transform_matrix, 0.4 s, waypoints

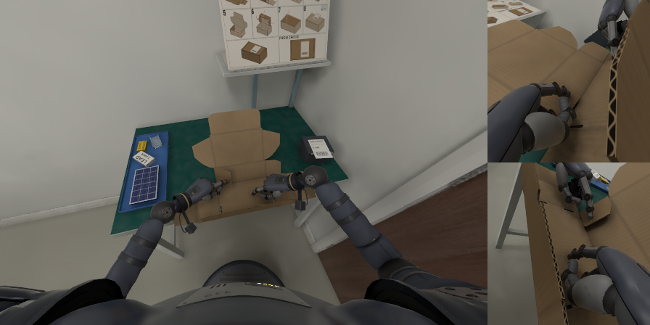R 423 -103 754, -2 9 -100, 39 92 7, 0, tips 33 78 94, 29 111 121, 5 40 64, -10 38 59, -22 37 55. L 450 114 753, 39 -37 -84, -61 58 -54, 0, tips 32 -78 94, 30 -111 121, 6 -40 64, -10 -38 58, -22 -37 55. Base. Head 0 52. Camera 124 -1 1368, 62 0 -79, 0 -100 0
right matrix: -0.921 0.389 -0.025 0.423 0.386 0.918 0.088 -0.103 0.057 0.071 -0.996 0.754; gripper: 0.000; thumb: 0.033 0.078 0.094; index: 0.029 0.111 0.121; middle: 0.005 0.040 0.064; ring: -0.010 0.038 0.059; little: -0.022 0.037 0.055
left matrix: -0.683 -0.615 0.394 0.450 -0.730 0.576 -0.367 0.114 -0.001 -0.539 -0.843 0.753; gripper: 0.000; thumb: 0.032 -0.078 0.094; index: 0.030 -0.111 0.121; middle: 0.006 -0.040 0.064; ring: -0.010 -0.038 0.058; little: -0.022 -0.037 0.055
base: 0.000 0.000 0.000
head: 0.000 0.908

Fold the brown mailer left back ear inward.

right matrix: -0.920 0.390 -0.033 0.422 0.388 0.920 0.061 -0.103 0.054 0.043 -0.998 0.748; thumb: 0.033 0.079 0.095; index: 0.028 0.107 0.122; ring: -0.010 0.037 0.059
left matrix: -0.677 -0.623 0.392 0.452 -0.736 0.574 -0.359 0.113 -0.001 -0.532 -0.847 0.751; index: 0.029 -0.111 0.121
head: 0.001 0.905
